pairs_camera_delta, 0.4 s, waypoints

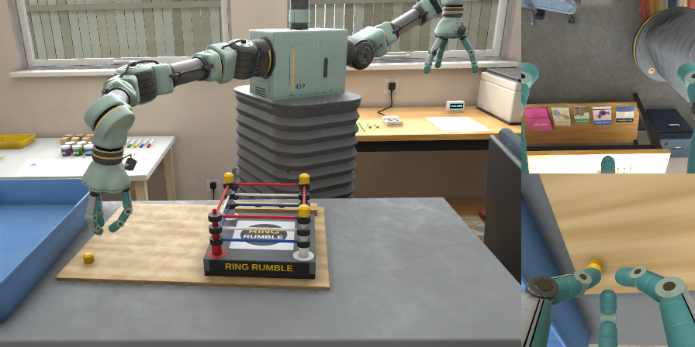R -334 111 998, -17 92 35, 67 36 -65, 18, tips 0 -17 146, 15 9 146, -14 8 146. L 580 -332 1461, 2 94 34, -88 17 -43, 142, tips 0 82 147, 71 -41 147, -71 -41 147. Base. Camera 528, -2 -94 -34

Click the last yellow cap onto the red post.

R: position x=-39 y=+16 z=-5 rotation rx=-0.9 ry=+5.9 rz=+3.4 grip=-1 thumb thumb_x=+0 thumb_y=+0 thumb_z=+1 index index_x=+0 index_y=+0 index_z=+0 middle middle_x=+0 middle_y=+0 middle_z=+0 | L: position x=+0 y=+0 z=+0 | base forward=+0 left=+0 turn_left=+0.0
